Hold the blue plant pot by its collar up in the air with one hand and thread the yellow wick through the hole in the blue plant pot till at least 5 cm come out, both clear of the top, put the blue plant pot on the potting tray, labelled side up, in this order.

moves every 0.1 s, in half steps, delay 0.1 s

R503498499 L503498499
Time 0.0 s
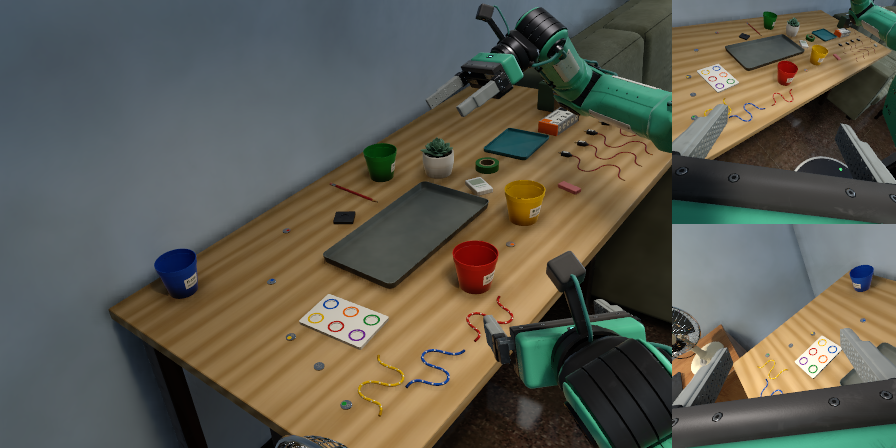C531 R538609512416539462468522592110e629640595 L549621385499540591600495504110e598670303

B502497505
B508489517
B515479534
B522470549
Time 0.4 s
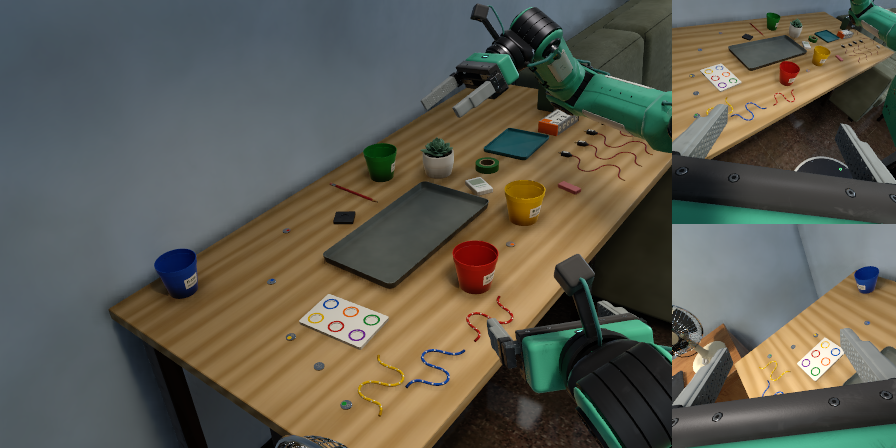C531 R535609510418539459465521591110e624640596 L550621383495540591600495507110e599670303

B528464560
B531461566
B532460568
B530462565
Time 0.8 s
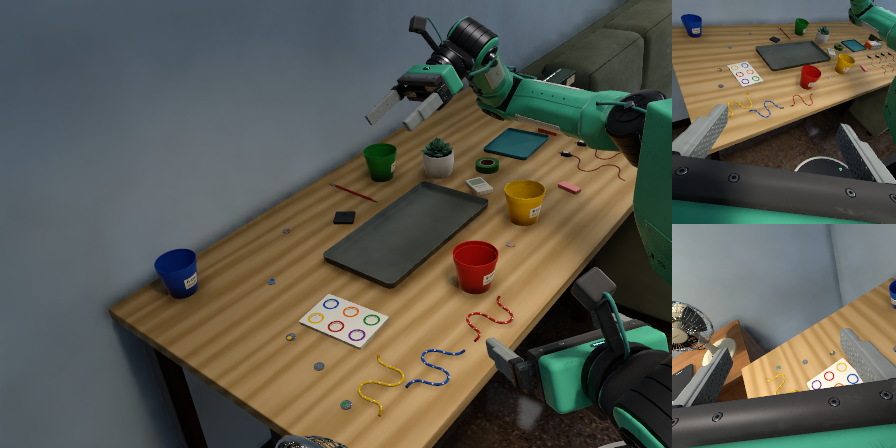C531 R510609500427539445449522583110e585641600 L547621378479541589597495525110e611670307

B525467556
B520473545
B512483528
B505493512
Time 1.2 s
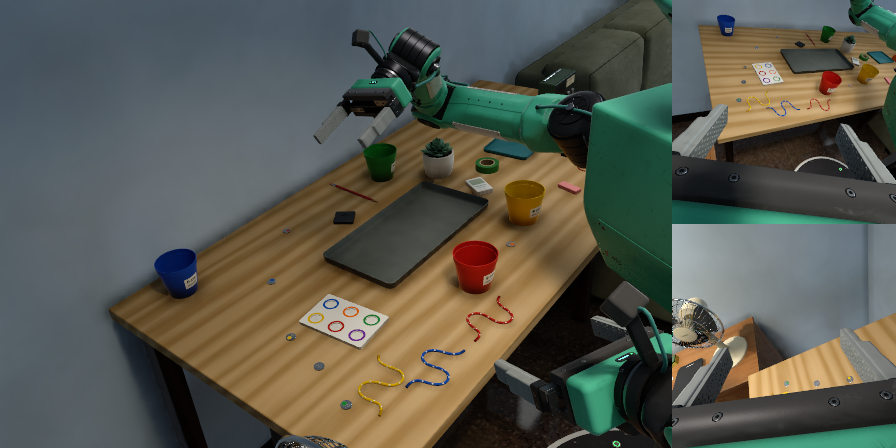C531 R491610487436539434437522574110e548640598 L547621373466541585592495540110e623670313

hold
hold
hold
hold
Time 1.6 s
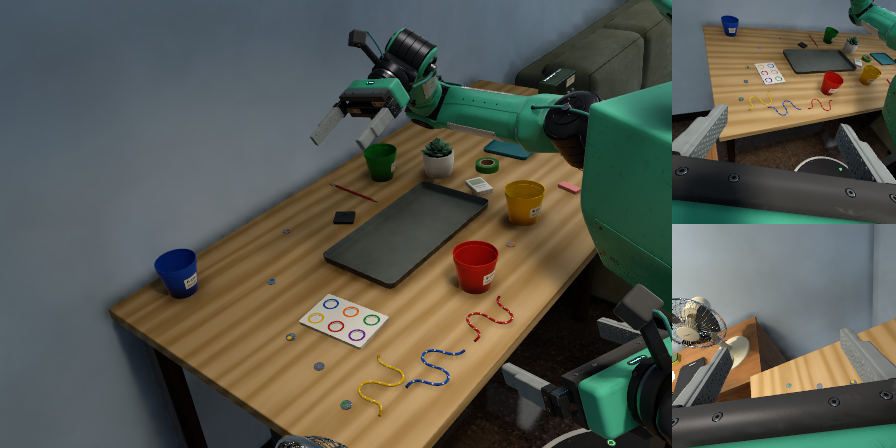C531 R491609486436539433436522574110e543640597 L548621372464540584591495541110e624670314

R480508501499506487500 L487512516494496491496
R462516499501512474500 L478524529488492482491
R443524498500516464500 L470532538483488474500
R432530498500518457500 L464538543481486471494
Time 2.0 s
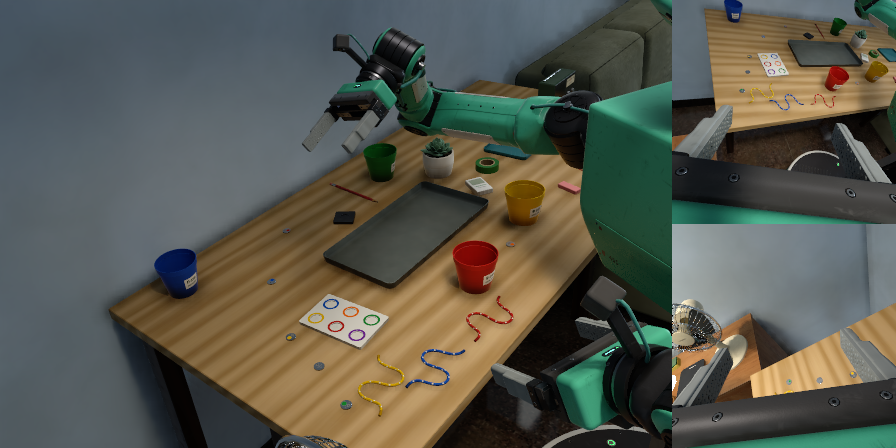C531 R485612486438547437444530577110e538642593 L544624376465548580589489545101e622668313

R429534498501520452500 L462540547481484471500
R428536500503522452500 L461542548481480471494
R427538502505522453500 L459542550481478468500
R424538502508522452500 L461542551481476468494
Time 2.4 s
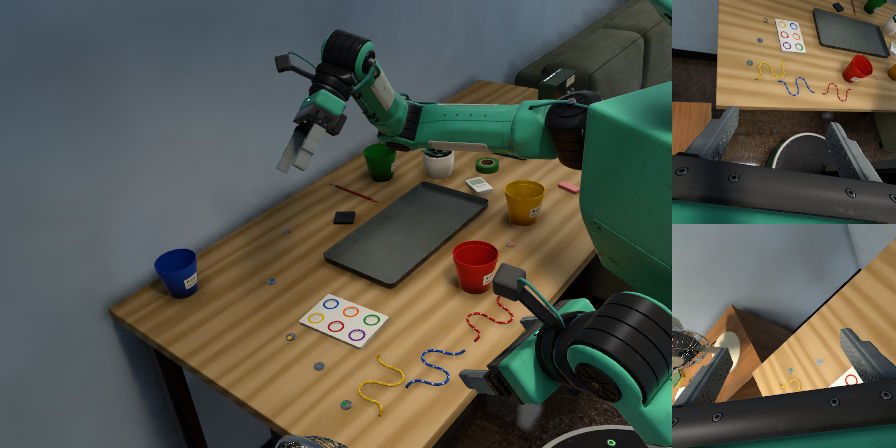C531 R469620486450568446470544584110e526644580 L535634386469567568578477558089e611662314

R422542505509522453500 L461542551482476469500
R421546507511522455500 L461542548484474470494
R418550510516522458500 L461542548486472471500
R417554512519522460500e460466430 L461542551486472471494
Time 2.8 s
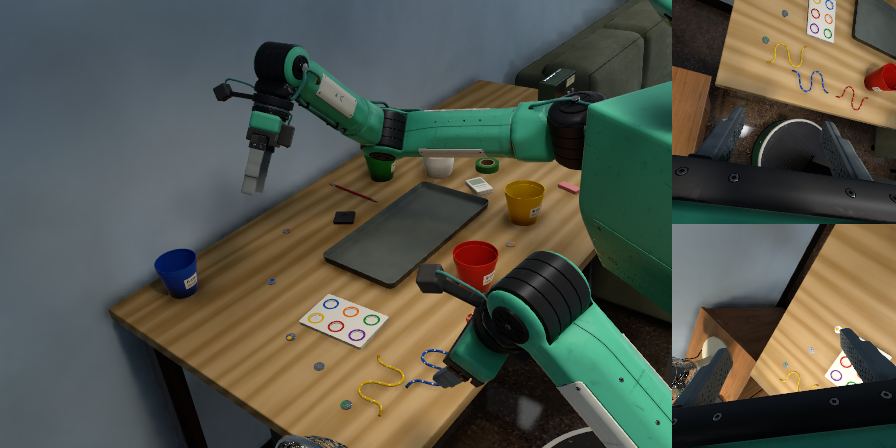C531 R451630487471586458500543590110e516642565 L526644397476581553559469574077e597656320

R418558515523522465500e468450440 L462542549486472471500
R418562522526522472500e468452433 L461540551486470471494
R421566529531522482500 L461542551487470472500
R423570533536522490500 L461542551488470475494e446470545
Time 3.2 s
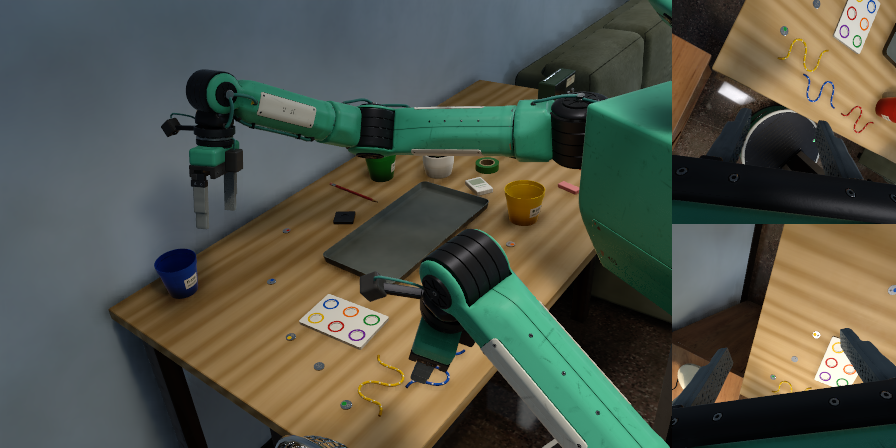C531 R433644491489597478523524594110e508633552 L517653408485591540534467588065e583652329

R430574540538520501500 L462542549488468475500e446468548
R440572544539520514500 L464540550489468473494
R449570548539520524500 L463542555489468473500e447484565
R456566548538520533500 L461540555489468473493e451468563
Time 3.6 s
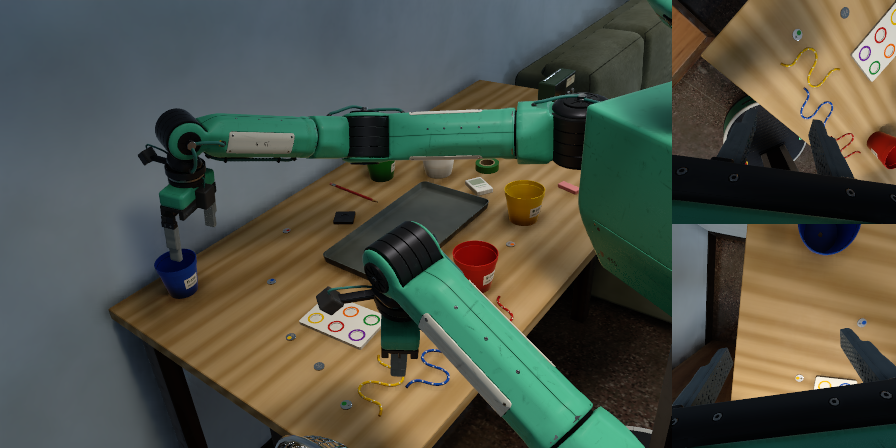C531 R419660499486599507538499593110e505631540 L508663419497596529506471596053e571647341

R466560547534518539500 L462542554489468473500e451470570
R476554544530518542500 L462542554489468473494
R482548541528518545500 L462544557489468473500
R489542538525516546500 L462542557489470473494
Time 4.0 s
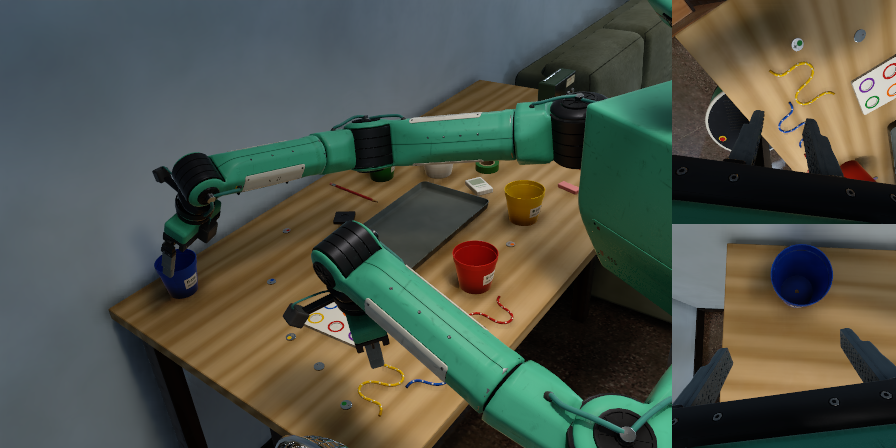C531 R412672509463586534552489585110e506637544 L499672431511597522478481596040e561642356

R496538535522514546500 L463542555489472476500
R498532535519514544500 L466538552491474477496
R501524527515512539500e509516516 L470534545493478478500e475488599
R501518520512510532500e503502509 L477526535494482484500e480480588
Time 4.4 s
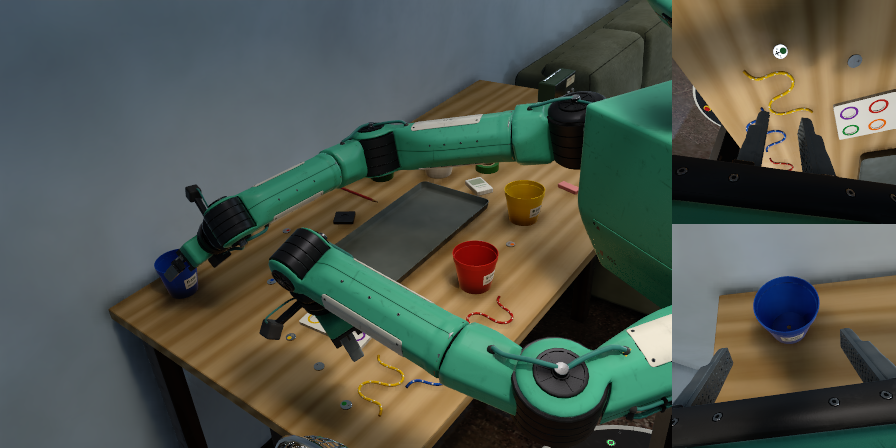C531 R410681517442564551564496577110e510644552 L491682443526595518456495590030e553641377

R502508511507504519500e499498502 L487512520496490492500e489482555
hold
L504498498
hold
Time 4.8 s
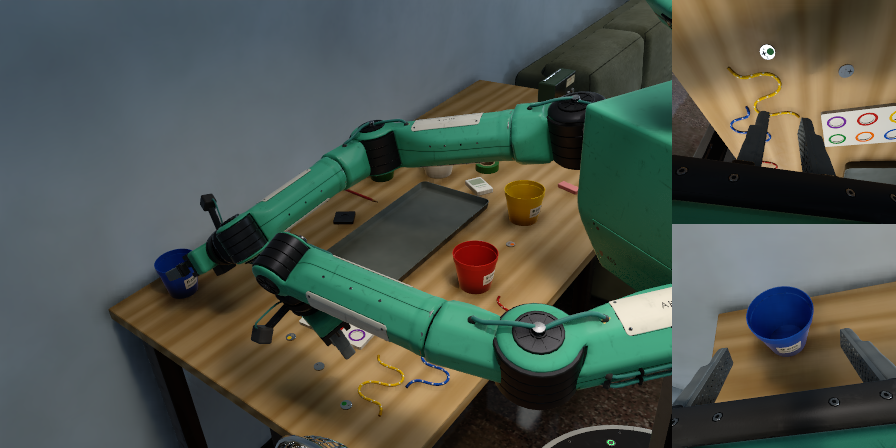C531 R410683519437555555566500575110e511644554 L488684447531594517451500587030e550638388

hold
hold
R503498499500502500500 L506498499
R504496498 L507496497
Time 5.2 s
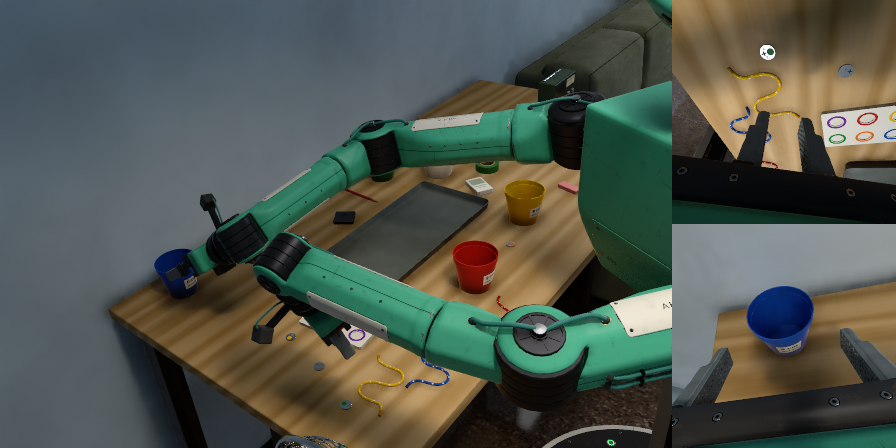C531 R410683519437555555566500575110e511644554 L488684447530594517451500587030e550638388

hold
hold
hold
R493498510494494491500 L515520503500500500497
R479500520488490482500 L524546507500498500500
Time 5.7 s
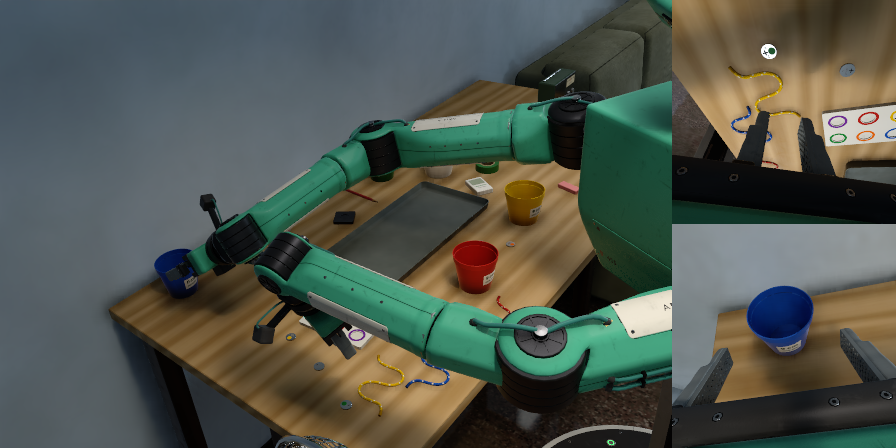C531 R410683519437555555566500575110e511644554 L488684447530594517451500587030e550638387

R469502528482488476500 L531564508
R466506530479486474500 L532568509499498502497
R464516532481486478500 L527562506
R464526529487490484500 L520550506
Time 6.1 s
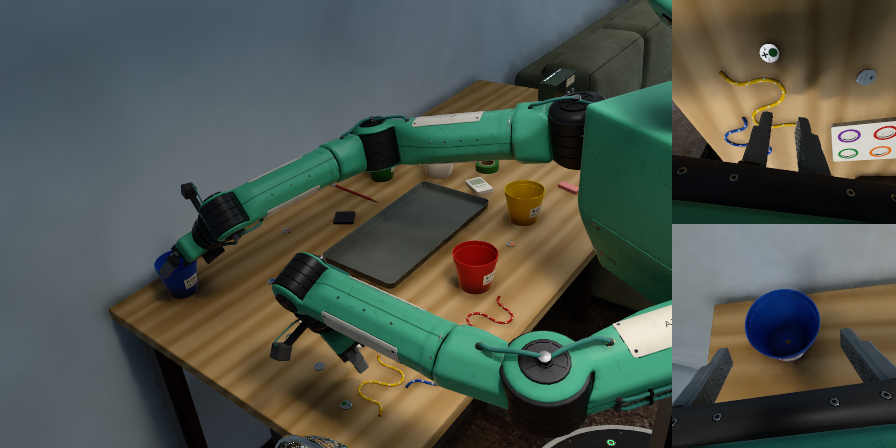C531 R403684525444571543560499580110e511642555 L494697449530594517449500586024e552646383

R467536524492494490500 L512538503
R472538520 L507530500
R480532516 L503522499502498501500
R486520510 L504516501
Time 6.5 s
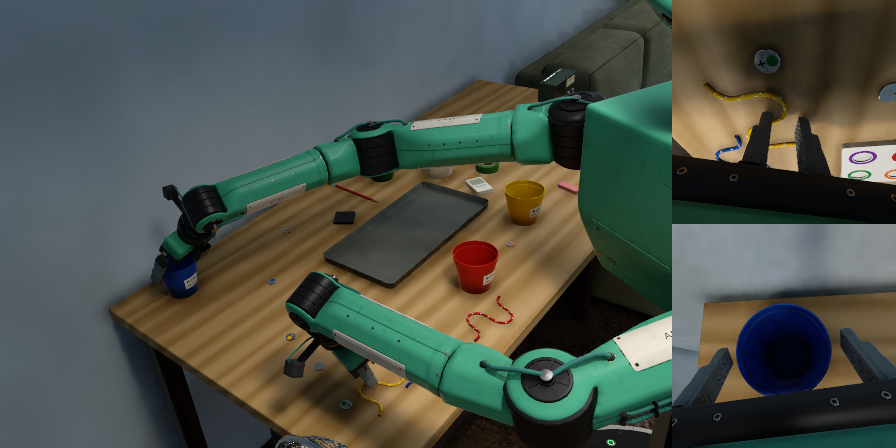C531 R396692530448578535556500583110e509644550 L496706450530594517449500586024e553651383

R495508504
R500502500
L506510499
hold
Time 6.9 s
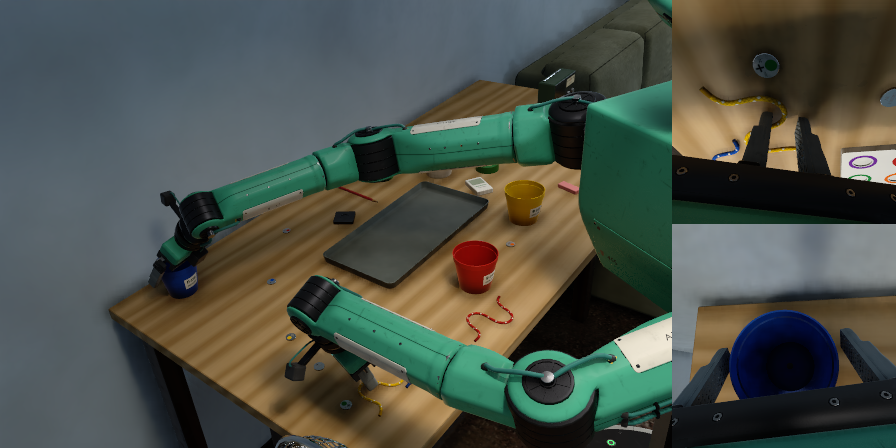C531 R394695532448578535556500583110e509645548 L496707450529594518449500586024e553652383

hold
hold
hold
R502496497
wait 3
R503496499500500500495 L506504499500500500495
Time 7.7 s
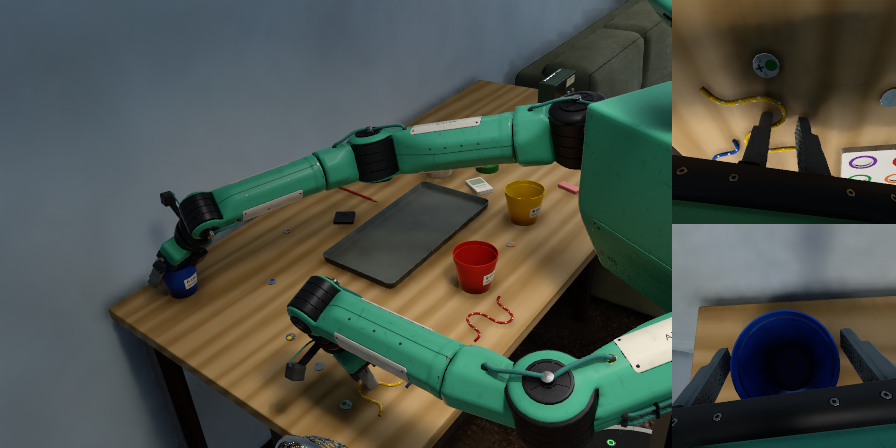C531 R394695532448578535556500583110e509645548 L496707450529594518449500586024e553652383

L506498499
R503496499500500500495 L504498501500500500495
L504496501500500500495
R504496501499500502495 L504496498500500500495
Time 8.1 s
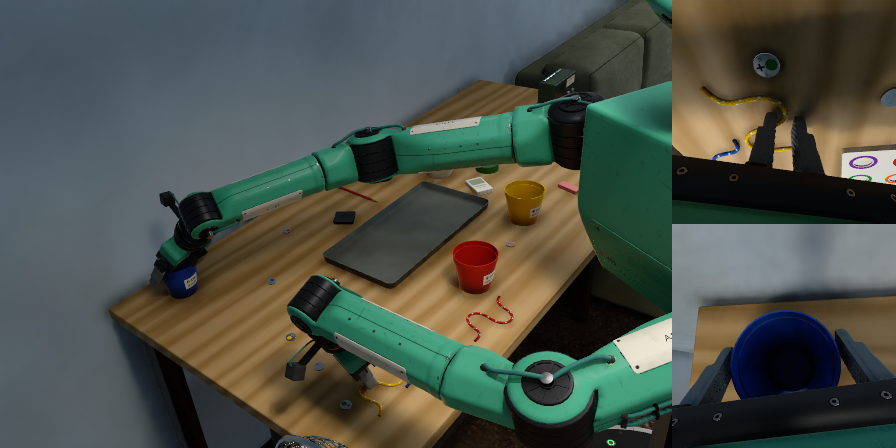C531 R393695532448578535556500583100e509645548 L496707450529594517449500586014e553652382

L504498498500500500496
R504498498500500500495 L503498499500500500497
hold
R504496498500500500495 L501498498500500500497
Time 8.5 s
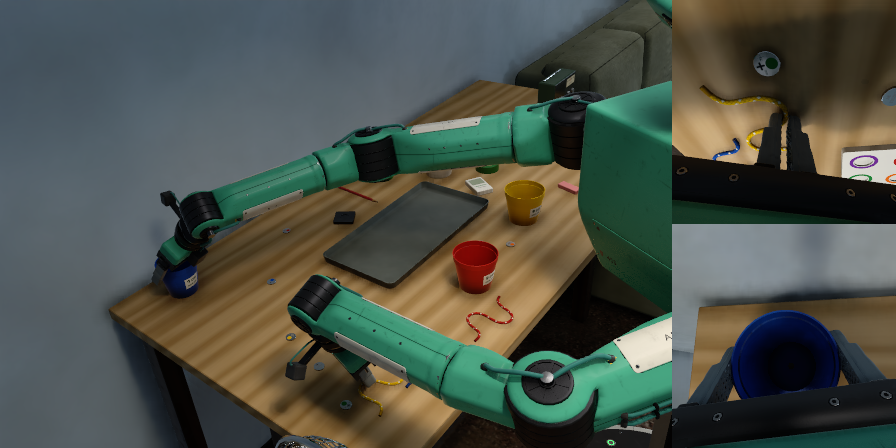C531 R394695532448578535556500583090e509645548 L496707450529594517449500586006e553652382

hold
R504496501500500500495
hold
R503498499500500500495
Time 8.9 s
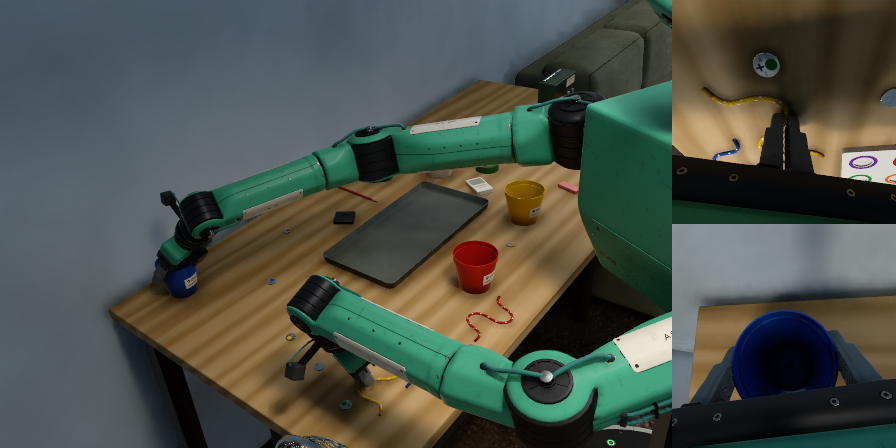C531 R394695532448578535556500583086e509645548 L496707450529594517449500586003e553651383

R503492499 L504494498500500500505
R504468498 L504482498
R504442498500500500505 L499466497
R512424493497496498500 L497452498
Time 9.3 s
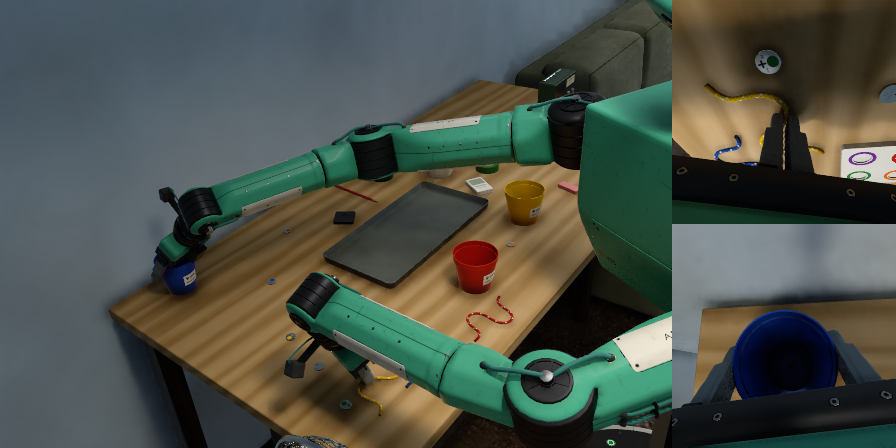C531 R393691532448578535556500583086e509644549 L496705449529594517449501586003e553651382

R523426484493492493500 L497444498502500501500
R538442475486484486505 L499442497501502503500
R553462463478476478500 L501442496501504506500
R563478456476470474500 L501444498501508510500
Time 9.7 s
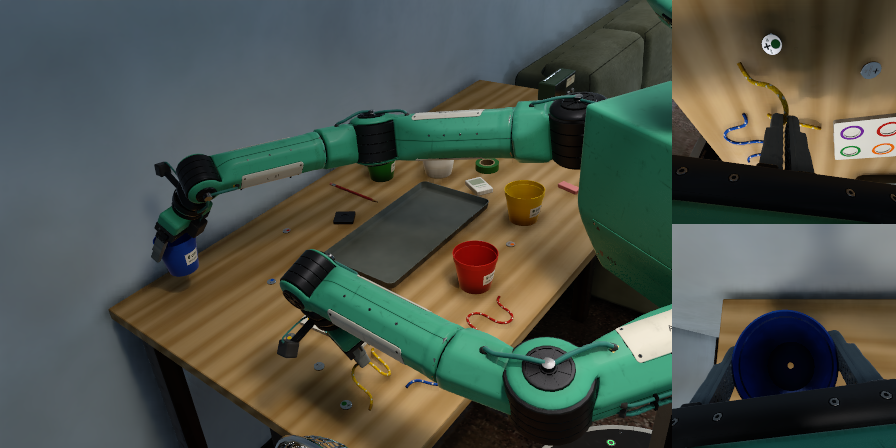C531 R399678528452584524548503588086e510638553 L495693449528594517450499586003e552645381

R569486450473466472505 L503446499501512517500
R570488448471464471500 L507452500501516524500
R571488451471462471500 L510456499500520529500
R572488450472462474500 L512456501501522532500e508484467
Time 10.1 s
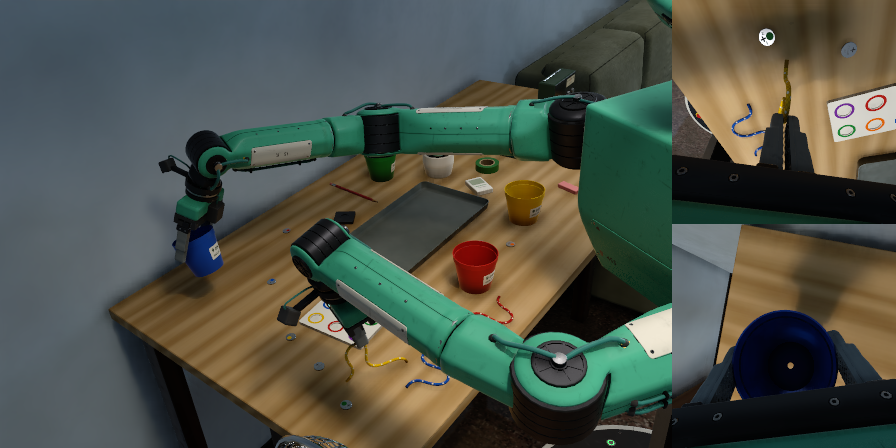C531 R413675517467594496527514595085e513638561 L495682449516598515459492591003e552639377

R571490451471462476500 L512456501501522534500e510488463
R571488451471462476500 L513456502499522538500
R573488452471462476500 L512456503499522538500
R573486452469462474500 L514454504499522538500
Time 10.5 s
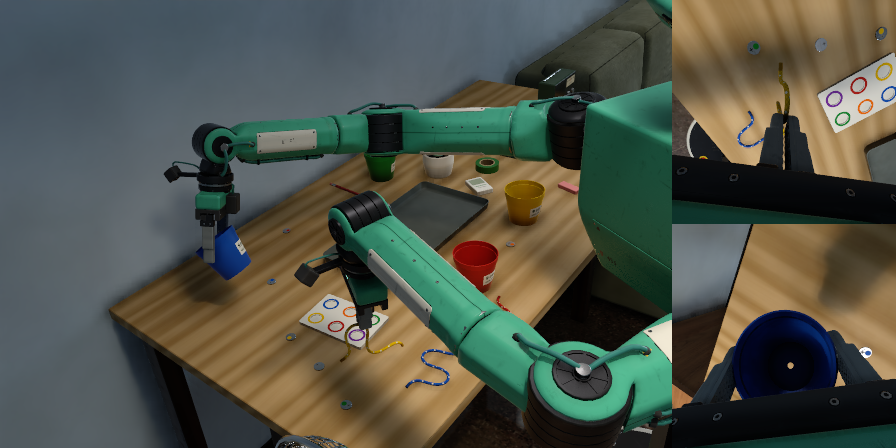C531 R427673507489595469504531595085e515640564 L497673450492599514478485596003e555635368

R572486454469462474500 L515452503496520538500
R573486455468464476500 L515450503493516539500
R574484453466466475500 L513448502493514539500
R573484455466466475500 L515448503491514539500
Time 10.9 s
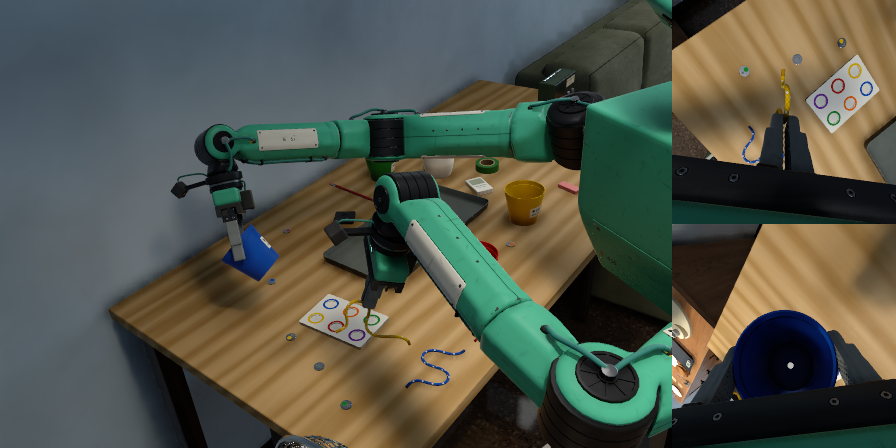C531 R442670498516584449487553584085e516643565 L500663451466593513496484599003e557629361

R573484455465466474500 L516448501489512541500
R572484457465470474500 L516450501489510538500
R570484460465474474500 L514450500488506535500
R561484466467478478500 L513456502489504531500
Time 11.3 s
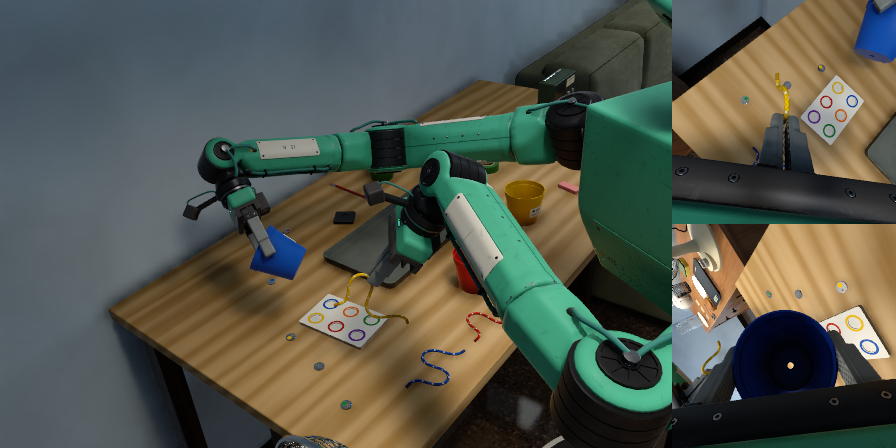C531 R457666489543564436482575563085e516649563 L503652451441580510508493599003e559622357

R547486473473484482500 L513464502491502525500
R528490483486490488500 L507478500494502516500
R512496493
hold
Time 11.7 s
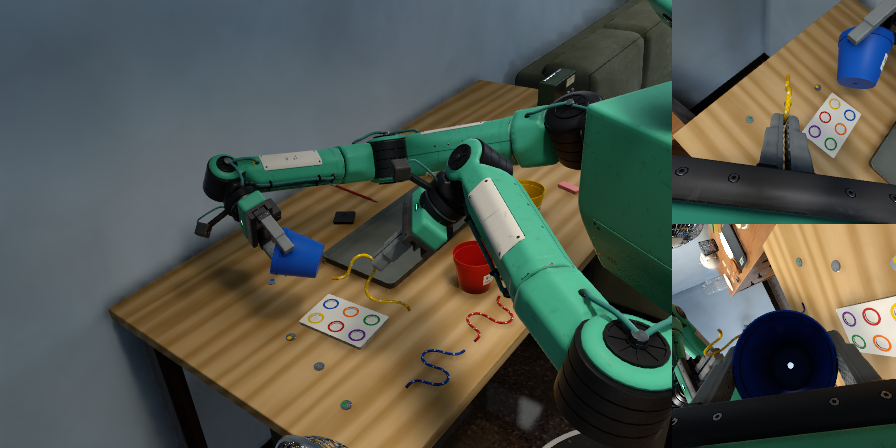C531 R465664484556548433485586549085e517655561 L504646451430571507510500599003e560616357

L503498499
hold
hold
hold
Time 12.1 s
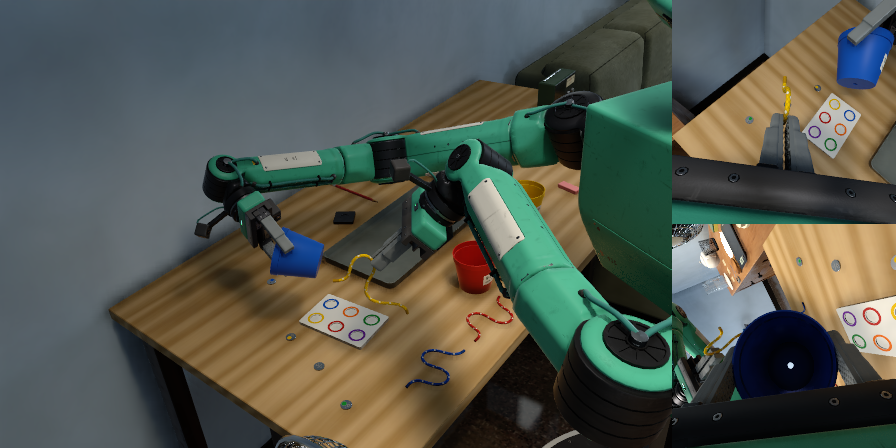C531 R465665484556548433485586549085e516655561 L504646451430571507510500599003e560616357

R506498499 L504498498
hold
hold
R503498499
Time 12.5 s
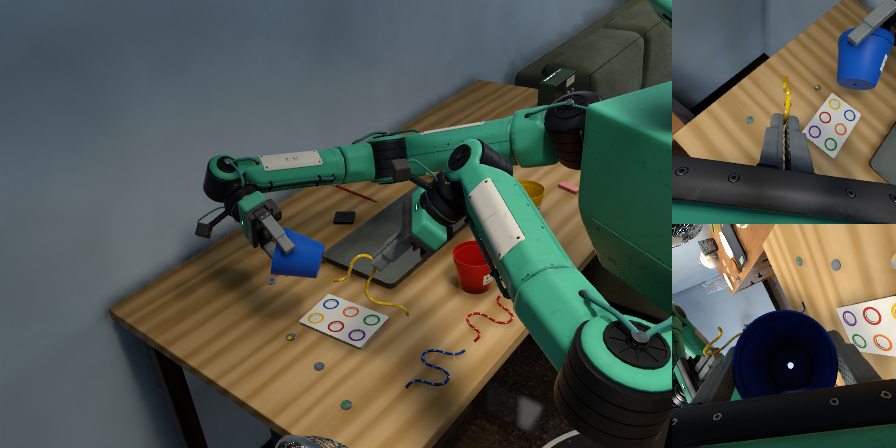C531 R465665484556548433485586549085e517655561 L504646451430571507510500599003e560616357

hold
hold
hold
hold
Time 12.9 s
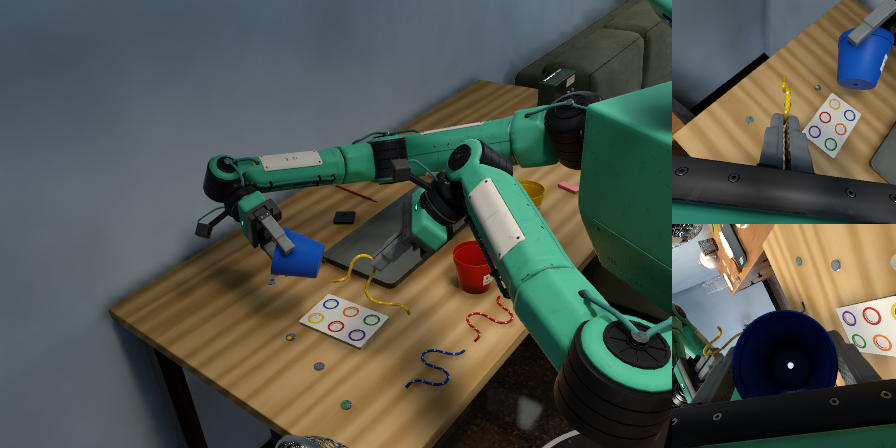C531 R465665484556548433485586549085e517655561 L504646451430571507510500599003e560616357

hold
hold
hold
hold
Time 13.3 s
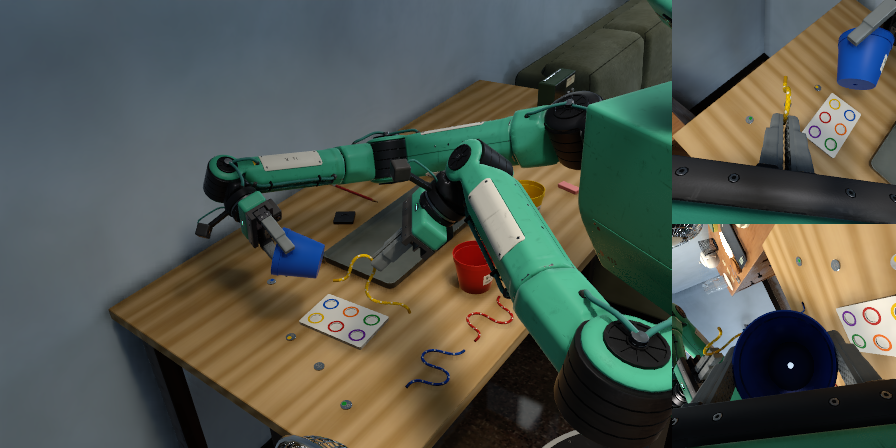C531 R465665484556548433485586549085e517655561 L504646451430571507510500599003e560616357

hold
hold
hold
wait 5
R503492478499498494500
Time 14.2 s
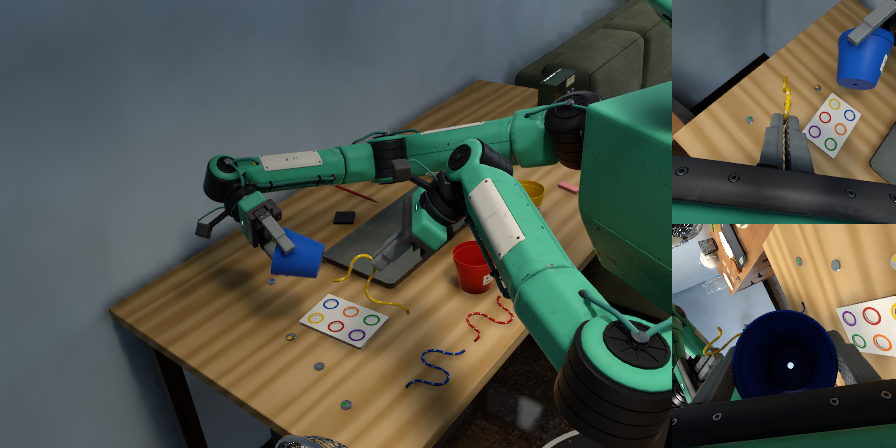C531 R465665484556548433485586549085e517655561 L504646451430571507510500599003e560616357

R502486453496496488500
R502482432496492485500
R503480423496492481500
R503478416496492478500
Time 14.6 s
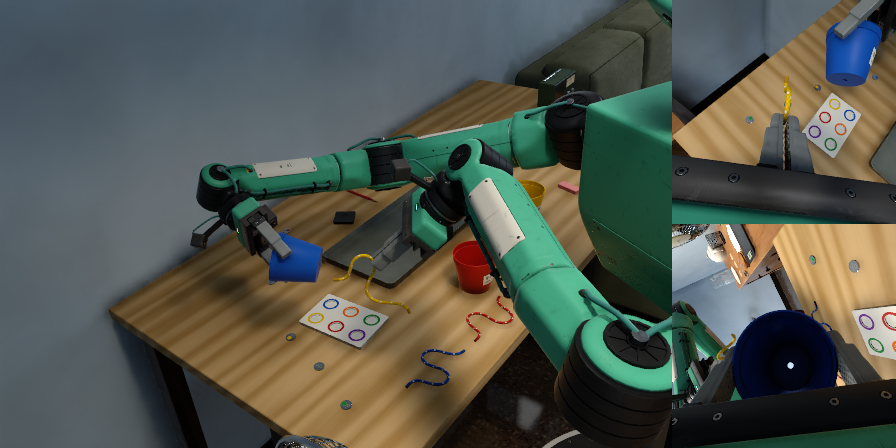C531 R465663476562542434490588547085e513656553 L504646451430571507510500599003e560616357

R503476416496492478500
R506478420494492479500
R509480429495492482500
R516484448497494486500
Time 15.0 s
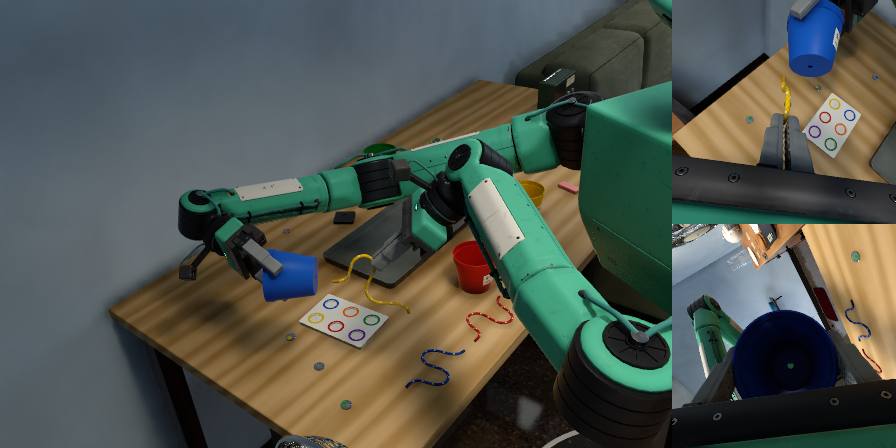C531 R465658458572529437502590543085e508655536 L504646451430571507510500599003e560616357

R522488467498498492500
R526492483498500496500
R523494494
R516496498
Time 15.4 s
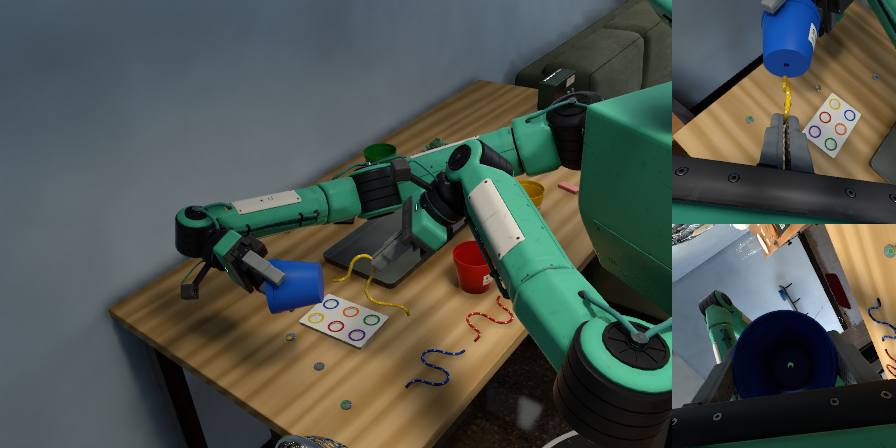C531 R469656450575522438507591542085e507657530 L504646451430571507510500599003e560616357

hold
hold
hold
hold
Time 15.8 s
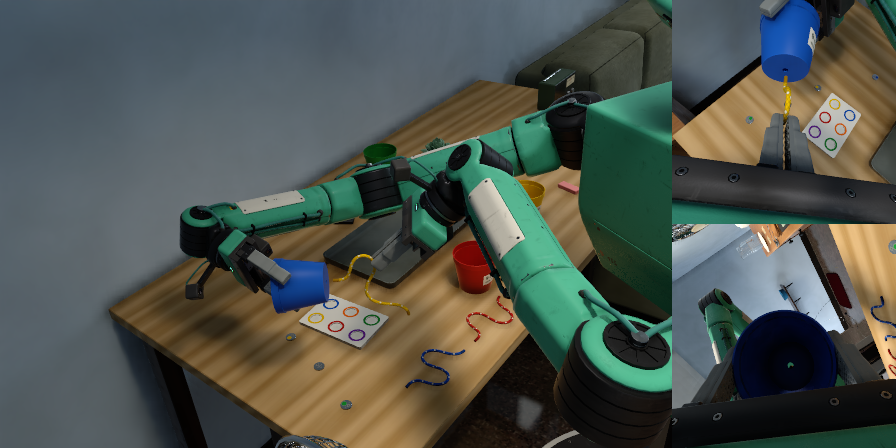C531 R470656450575522438508591542085e508658531 L504646451430571507510500599003e560616357

hold
hold
hold
hold
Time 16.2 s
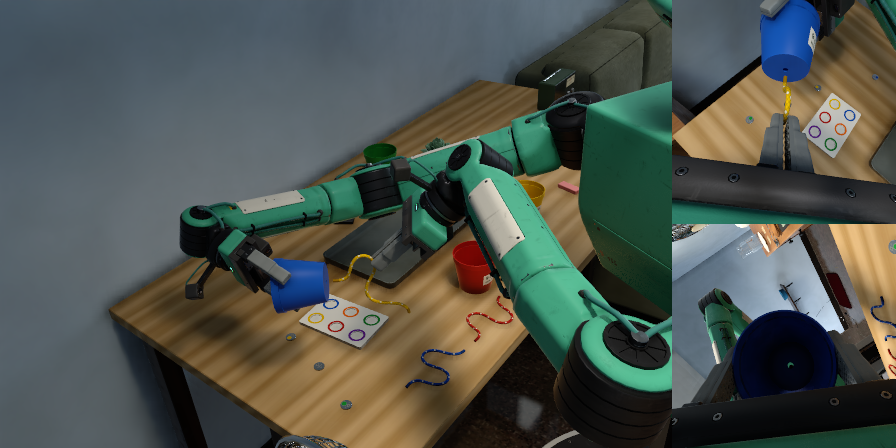C531 R470656450575522438508591541085e508658531 L504646451430571507510500599003e560616357

hold
hold
hold
hold
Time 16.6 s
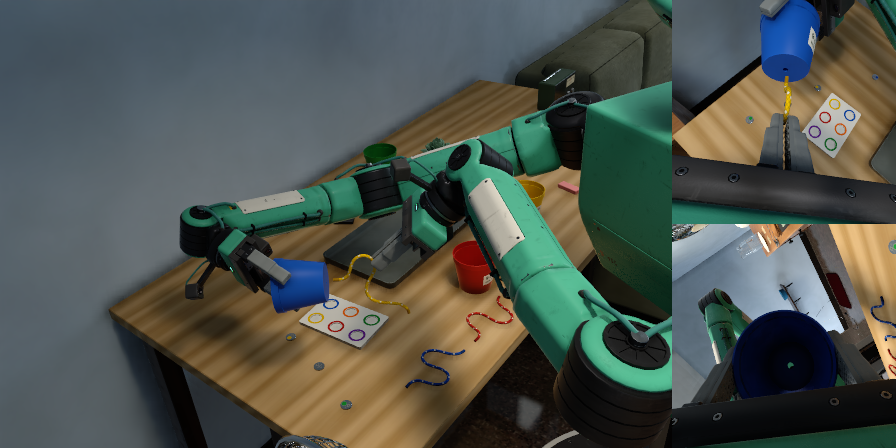C531 R470656450575522438508591541085e508658531 L504646451430571507510500599003e560616357

L497498498
L491500496
L492500497
L496498499
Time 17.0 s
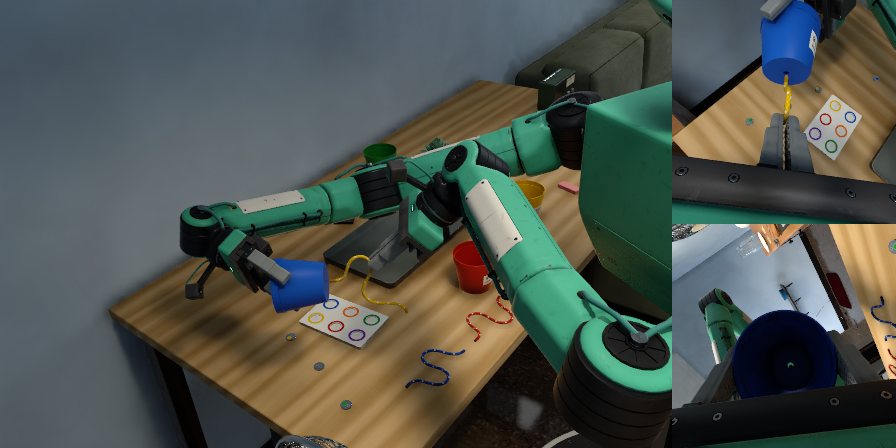C531 R470656450575522438508591541085e508658531 L502647451430571507510500599003e560617357

L498498499
L500498500
L501498498
L501498498
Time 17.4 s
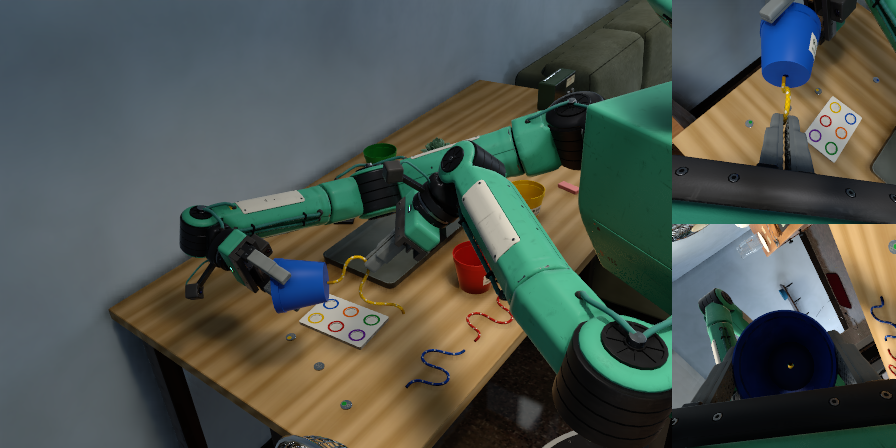C531 R470656450575522438508591541085e508658531 L502647451430571507510500599003e560617357

hold
L501498498
L501498498
L500498500
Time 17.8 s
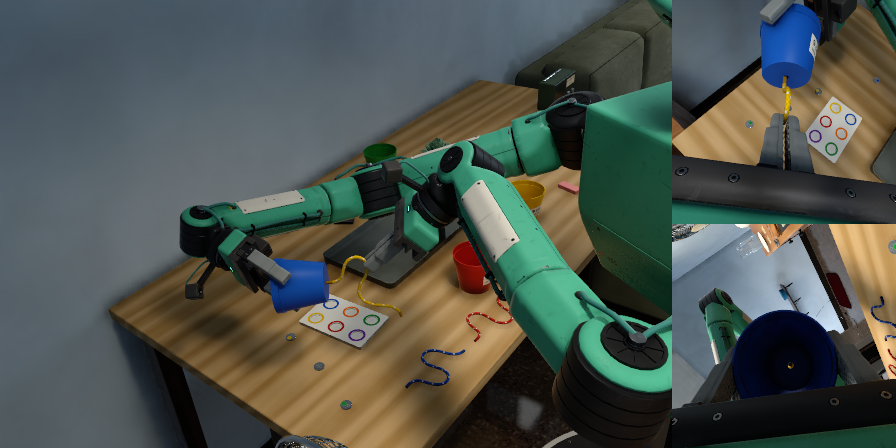C531 R470656450575522438508591541085e508658531 L501647451430571507510500599003e560617357

hold
L501498498
L501498498
L501498498
